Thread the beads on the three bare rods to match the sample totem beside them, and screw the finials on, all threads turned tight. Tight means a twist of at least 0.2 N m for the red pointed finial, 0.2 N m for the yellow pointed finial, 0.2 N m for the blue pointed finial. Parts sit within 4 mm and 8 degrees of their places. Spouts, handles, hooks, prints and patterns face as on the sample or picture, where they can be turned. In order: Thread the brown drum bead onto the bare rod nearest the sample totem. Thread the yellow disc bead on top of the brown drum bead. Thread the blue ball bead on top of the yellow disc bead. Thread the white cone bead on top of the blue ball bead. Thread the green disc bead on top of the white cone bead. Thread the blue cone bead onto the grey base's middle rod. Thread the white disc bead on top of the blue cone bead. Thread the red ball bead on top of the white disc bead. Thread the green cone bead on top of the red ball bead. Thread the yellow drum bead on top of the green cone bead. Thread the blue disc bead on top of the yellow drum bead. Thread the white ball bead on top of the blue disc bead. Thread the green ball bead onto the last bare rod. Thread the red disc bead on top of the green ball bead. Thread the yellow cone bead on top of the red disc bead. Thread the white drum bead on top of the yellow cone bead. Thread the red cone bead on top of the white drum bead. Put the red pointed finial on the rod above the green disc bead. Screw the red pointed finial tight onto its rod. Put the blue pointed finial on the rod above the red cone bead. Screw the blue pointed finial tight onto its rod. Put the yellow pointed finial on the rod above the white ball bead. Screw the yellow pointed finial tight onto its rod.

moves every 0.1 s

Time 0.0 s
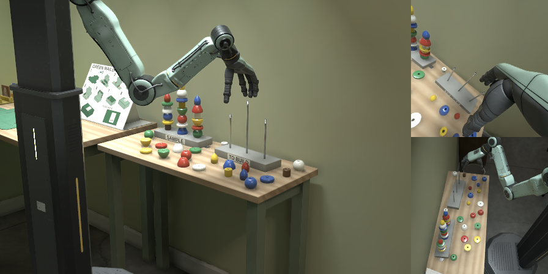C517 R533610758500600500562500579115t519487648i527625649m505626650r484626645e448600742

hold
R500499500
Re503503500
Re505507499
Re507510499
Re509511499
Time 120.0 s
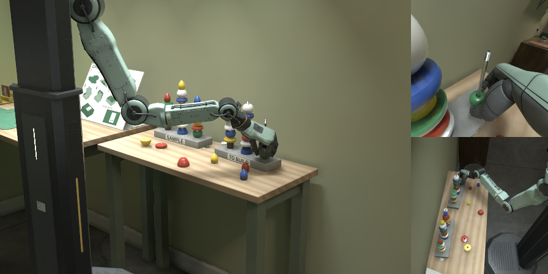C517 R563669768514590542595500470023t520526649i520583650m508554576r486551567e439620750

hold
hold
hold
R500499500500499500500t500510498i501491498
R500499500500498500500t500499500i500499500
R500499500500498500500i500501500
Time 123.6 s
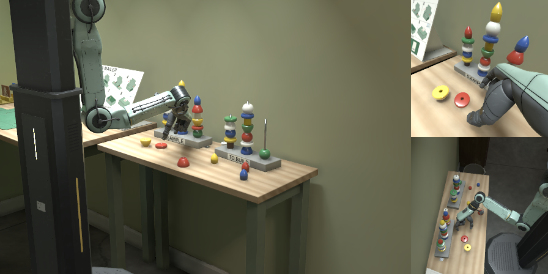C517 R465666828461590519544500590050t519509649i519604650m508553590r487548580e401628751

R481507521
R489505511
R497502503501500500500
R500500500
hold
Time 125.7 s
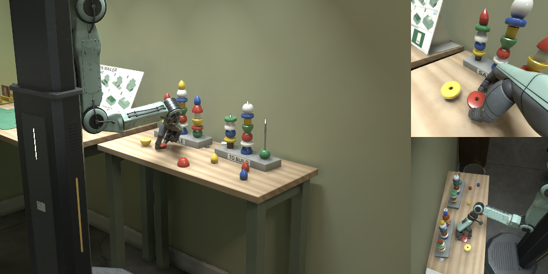C517 R456680835460590518543500590031t520519649i520586650m508552588r487548578e397629749

R501492495t501521496i503483496m500500496r500500496
R503481489501502500500t500520497i502482496m500500496r500500497
R511473479500506500500m500500496r500500497
R521471471500509500500m500500496r500501497
R528472469500512500500
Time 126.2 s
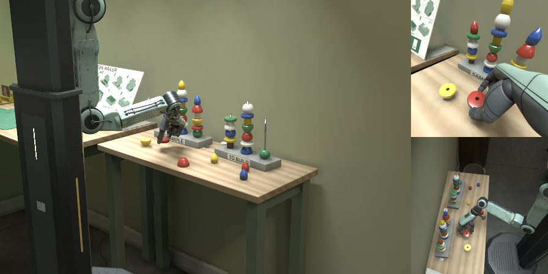C517 R461670826462590522550499587030t520520649i519586650m508552581r487549572e394628748

R532474469500513500500t501519497m500500496r500501497
R534477469499514501500
R535479469499516501500m500501497r500501497
R537480468499517500500
R537481469499517500500
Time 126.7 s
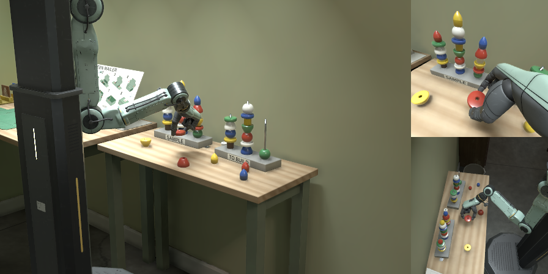C517 R480657809470590532573500569030t520520649i519586650m508553577r487550568e396629749

R537482470500517500500m500501499r500501499
R537483471500517500500
R536483471499518500500
R536483472499518500500
R536484472499518499500
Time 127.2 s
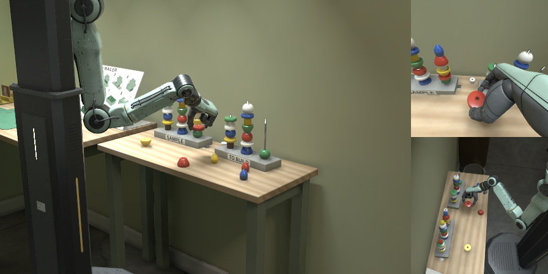C517 R500648793481589541591500542031t520520649i519586650m508554576r487551567e404628750

R537485473499518499500
R538485473499518500500
R538485473499518500500
R539485473500518500500
R540485472500518499500
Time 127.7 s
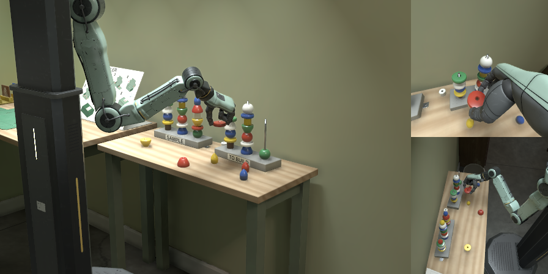C517 R521640779496589545600501509031t520520649i519586650m508554576r487551567e416627749

R540485473499517499500
R540485474499516500500
R541486475499515500500
R542486476499514499500
R542486478499512499500
